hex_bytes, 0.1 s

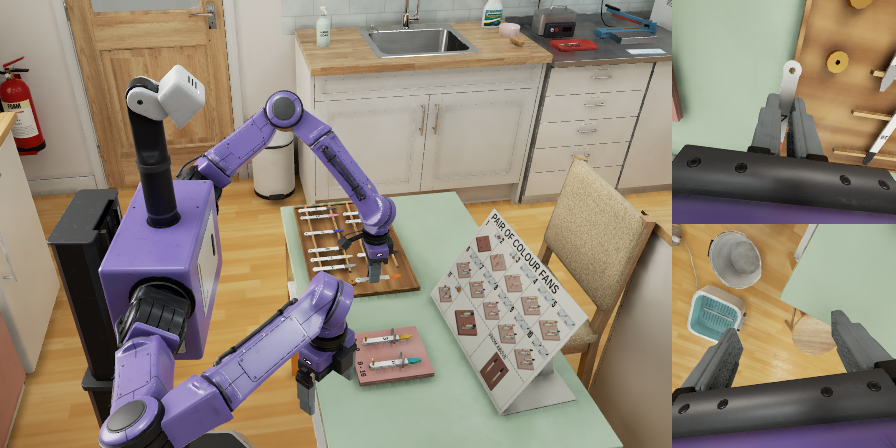R -8 858 739, 0 100 0, 66 0 75, 94. L 109 1033 1275, 0 100 1, -17 -1 98, 13. Base. Camera 1910, 1 56 83, 100 -1 0

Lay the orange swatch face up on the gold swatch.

8008008008008008000008276CF802800800800FFF800800800
